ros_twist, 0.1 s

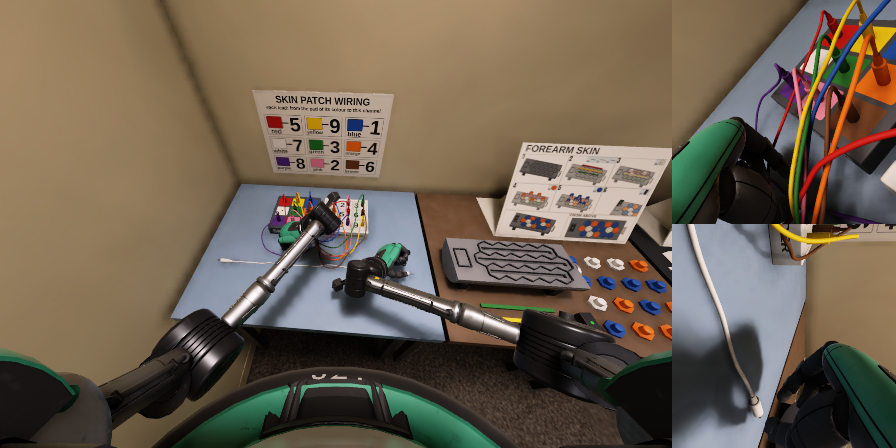R 409 -195 36, -4 -77 -64, 99 -9 4, 8, tips 15 31 124, 15 64 125, 6 43 74, -10 40 66, -22 39 59. L 491 119 30, 1 1 -100, -39 -92 -1, 7, tips 15 -32 124, 15 -63 126, 6 -44 75, -10 -41 66, -21 -39 59. Base. Head 0 49. Camera 90 0 618, 64 0 -77, 0 -100 0

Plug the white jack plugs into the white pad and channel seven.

right_twist: {linear: {x: 0.000, y: 0.000, z: 0.000}, angular: {x: 0.00, y: 0.00, z: 0.00}}
right_gripper: {position: 0.008}
right_thumb: {thumb_x: 0.000, thumb_y: 0.000, thumb_z: 0.000}
right_index: {index_x: 0.000, index_y: 0.000, index_z: 0.000}
right_middle: {middle_x: 0.000, middle_y: 0.000, middle_z: 0.000}
right_ring: {ring_x: 0.000, ring_y: 0.000, ring_z: 0.000}
right_little: {little_x: 0.000, little_y: 0.000, little_z: 0.000}
left_twist: {linear: {x: 0.023, y: 0.014, z: 0.151}, angular: {x: 0.00, y: 0.00, z: 0.00}}
left_gripper: {position: 0.008}
left_thumb: {thumb_x: 0.000, thumb_y: 0.000, thumb_z: 0.000}
left_index: {index_x: 0.000, index_y: 0.000, index_z: 0.000}
left_middle: {middle_x: 0.000, middle_y: 0.000, middle_z: 0.000}
left_ring: {ring_x: 0.000, ring_y: 0.000, ring_z: 0.000}
left_little: {little_x: 0.000, little_y: 0.000, little_z: 0.000}
cmd_vel: {linear: {x: 0.000, y: 0.000}, angular: {z: 0.00}}
head: {pan: 0.00, tilt: 0.00}
